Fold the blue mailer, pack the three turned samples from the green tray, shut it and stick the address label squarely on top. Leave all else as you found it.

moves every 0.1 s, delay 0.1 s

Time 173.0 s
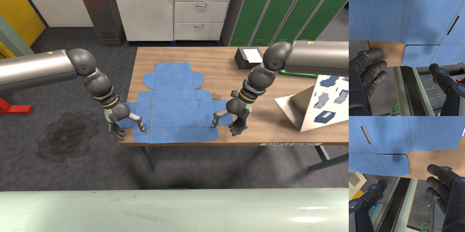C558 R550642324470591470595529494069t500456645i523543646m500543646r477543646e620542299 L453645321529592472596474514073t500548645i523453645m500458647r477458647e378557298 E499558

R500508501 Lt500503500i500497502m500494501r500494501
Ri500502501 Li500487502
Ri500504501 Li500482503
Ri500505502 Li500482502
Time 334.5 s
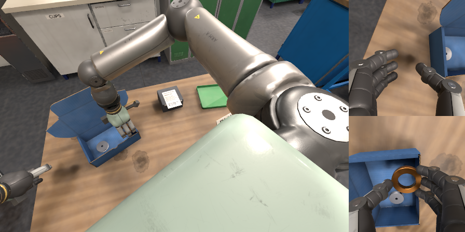C558 R441653330502600498562498422047t500466644i523524646m500531646r477521645e507550353 L379646281489584553583479551031t500525645i523477647m500476647r477476646e367551177 E461557

R453510494e456509472
R469526496
R487542498500500501500
R498544500
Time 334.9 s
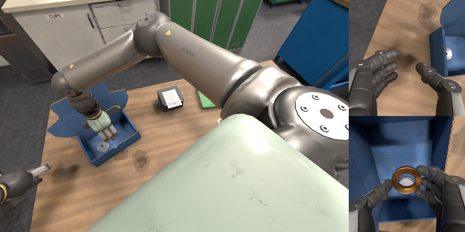C558 R424662328502600498562497422047t500466644i523524646m500531646r477521645e489554342 L379646281489584553583479551031t500525645i523477647m500476647r477476646e368551178 E461557

R502537501
R502526500e496522493
R502516499
R502507499
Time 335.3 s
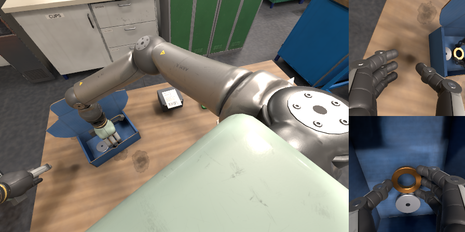C558 R424677328502600498562497422047t500466644i523524646m500531646r477521645e486566338 L379646281489584553583479551031t500525645i523477647m500476647r477476646e367551177 E461557

hold
hold
hold
R501499500500500500500
hold
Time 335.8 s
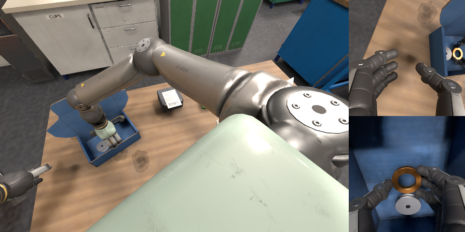C558 R423677328501600499562498422047t500467644i523525646m500532646r477521645e486567338 L379646281489584553583479551031t500525645i523477647m500476647r477476646e367551178 E461557

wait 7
Rt500509499i500496499m500492499r500496499
Rt500501500i500499500m500499500r500499500
Rt500499500i500501500m500501500r500501500
Rr500501500
Rt500500499i500501500m500501500r500501500
Rt500499500i500501500m500501500r500501500
Rt500495500i500506500m500505500r500506500
Rt500491501i500515500m500508500r500516501
